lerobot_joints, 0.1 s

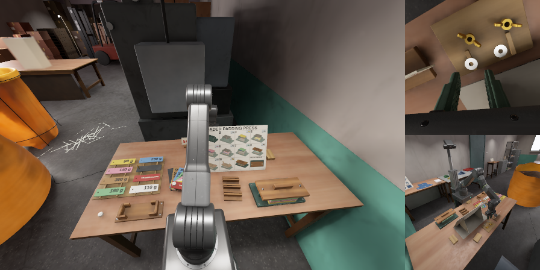R joints 7 62 57 1 64 -166, 685 -140 91, -5 3 -100, -36 -93 -1, 32. Torso joints 531. Base. Camera -82 -9 763, 76 -7 -64, -10 -100 0
{"j1.pos": 7.2, "j2.pos": 62.4, "j3.pos": 56.7, "j4.pos": 1.2, "j5.pos": 63.9, "j6.pos": -166.4, "grip.pos": 29, "t1.pos": 531.4, "forward.pos": 0.0, "left.pos": 0.0, "turn_left.pos": 0.0}

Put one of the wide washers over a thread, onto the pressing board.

{"j1.pos": 7.1, "j2.pos": 62.9, "j3.pos": 56.9, "j4.pos": 1.2, "j5.pos": 63.3, "j6.pos": -166.8, "grip.pos": 29, "t1.pos": 531.3, "forward.pos": 0.1, "left.pos": 0.0, "turn_left.pos": 0.0}
